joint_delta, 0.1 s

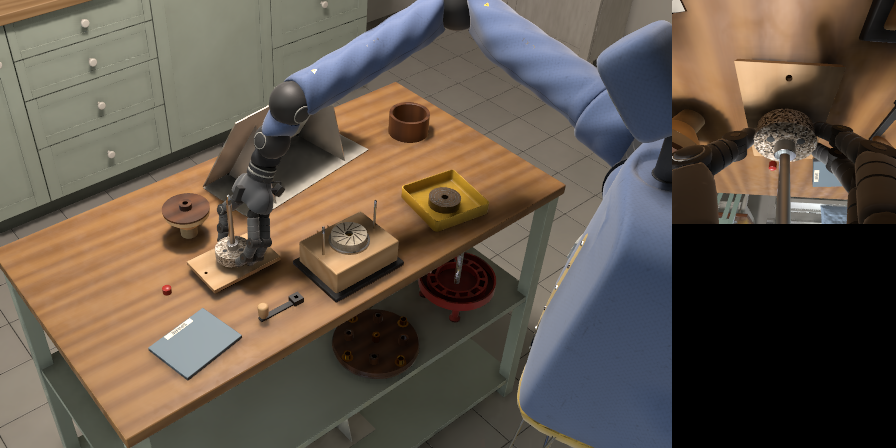R joints 104 28 -115 96 -45 9 4, 865 11 910, 17 39 -91, -92 39 -1, 70, tips 0 -46 176, 15 46 178, -15 47 178. Torso joints 660. Camera 24 1093 2122, 36 -67 -64, -87 -49 1

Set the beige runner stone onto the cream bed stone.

R509502502503496506504486t500526494i500479497m500479497
